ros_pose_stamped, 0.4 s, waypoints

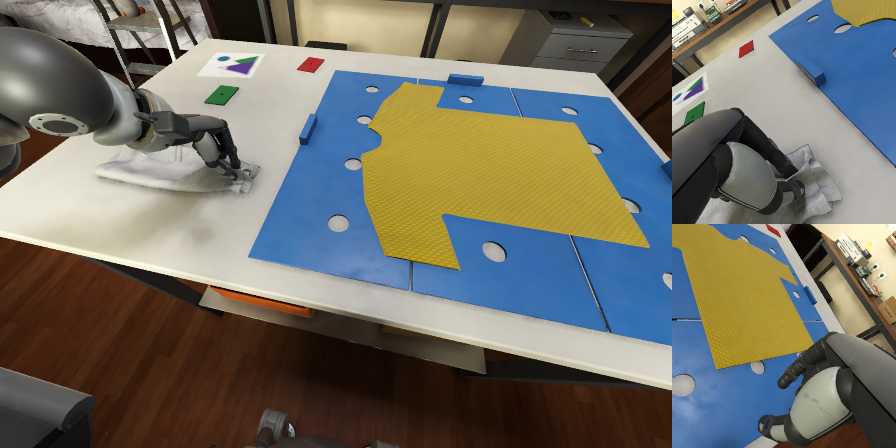R 603 -460 943, 0 0 -100, 81 58 0, 17, tips 12 18 105, 13 60 105, 5 37 62, -8 34 55, -18 33 50. L 627 238 822, 0 -21 -98, -100 -4 0, 0, tips 13 -28 104, 15 -41 105, 5 -37 57, -8 -34 52, -17 -33 47. Head 12 57. Camera 390 15 1084, 53 12 -84, 21 -98 0
right_pose: {position: {x: 0.6028, y: -0.4595, z: 0.9435}, orientation: {x: 0.458, y: 0.889, z: 0.000, w: 0.002}}
right_gripper: {position: 0.0174}
right_thumb: {thumb_x: 0.0124, thumb_y: 0.0183, thumb_z: 0.1048}
right_index: {index_x: 0.0128, index_y: 0.0601, index_z: 0.1053}
right_middle: {middle_x: 0.0053, middle_y: 0.0365, middle_z: 0.0623}
right_ring: {ring_x: -0.0082, ring_y: 0.0339, ring_z: 0.0552}
right_little: {little_x: -0.0175, little_y: 0.0325, little_z: 0.0504}
left_pose: {position: {x: 0.6268, y: 0.2376, z: 0.8216}, orientation: {x: 0.717, y: -0.690, z: 0.073, w: 0.073}}
left_gripper: {position: 0.0000}
left_thumb: {thumb_x: 0.0129, thumb_y: -0.0277, thumb_z: 0.1043}
left_index: {index_x: 0.0148, index_y: -0.0410, index_z: 0.1049}
left_middle: {middle_x: 0.0054, middle_y: -0.0371, middle_z: 0.0572}
left_ring: {ring_x: -0.0080, ring_y: -0.0337, ring_z: 0.0517}
left_little: {little_x: -0.0171, little_y: -0.0328, little_z: 0.0470}
head: {pan: 0.213, tilt: 0.995}

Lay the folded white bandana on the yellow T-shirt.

right_pose: {position: {x: 0.6027, y: -0.4594, z: 0.9433}, orientation: {x: 0.458, y: 0.889, z: 0.000, w: 0.001}}
right_thumb: {thumb_x: 0.0124, thumb_y: 0.0177, thumb_z: 0.1045}
right_index: {index_x: 0.0126, index_y: 0.0602, index_z: 0.1052}
right_middle: {middle_x: 0.0052, middle_y: 0.0367, middle_z: 0.0621}
right_ring: {ring_x: -0.0082, ring_y: 0.0338, ring_z: 0.0552}
right_little: {little_x: -0.0173, little_y: 0.0325, little_z: 0.0504}
left_pose: {position: {x: 0.6273, y: 0.2409, z: 0.8488}, orientation: {x: 0.711, y: -0.684, z: 0.118, w: 0.113}}
left_thumb: {thumb_x: 0.0143, thumb_y: -0.0434, thumb_z: 0.0990}
left_index: {index_x: 0.0171, index_y: -0.0266, index_z: 0.0981}
left_middle: {middle_x: 0.0054, middle_y: -0.0371, middle_z: 0.0536}
left_ring: {ring_x: -0.0079, ring_y: -0.0341, ring_z: 0.0485}
left_little: {little_x: -0.0173, little_y: -0.0329, little_z: 0.0443}
